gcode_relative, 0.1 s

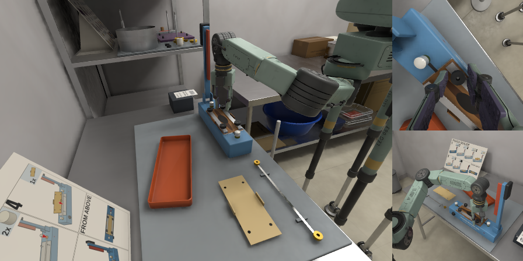R 643 -83 906, 0 0 -100, -91 42 0, 34. Base. Camera 748 674 1281, 2 -84 -55, -100 2 -6

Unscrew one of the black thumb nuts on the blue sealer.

G91 G1 X0.2 Y1.0 Z-0.2 A0.0 B0.0 C-10.5 S33.8
